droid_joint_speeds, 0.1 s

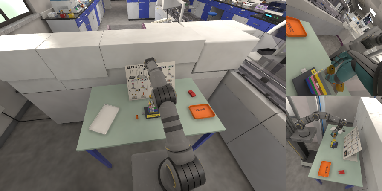R joints -9 55 -14 50 -1 111 158, 503 -22 207, 0 0 -100, -95 -33 0, 32, tips 12 17 104, 20 62 105, 6 62 105. Torso joints 591. Base. Head -8 48. Camera 18 148 761, 66 -9 -74, -14 -99 0

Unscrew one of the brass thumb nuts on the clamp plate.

[0.00, 0.00, 0.00, 0.00, 0.00, 0.00, 0.00, 0.66, -0.001, 0.042, 0.000, 0.000, -0.030, 0.000, 0.000, -0.032, 0.000, 0.000, 0.000, 0.000, 0.00, 0.00, 0.00]
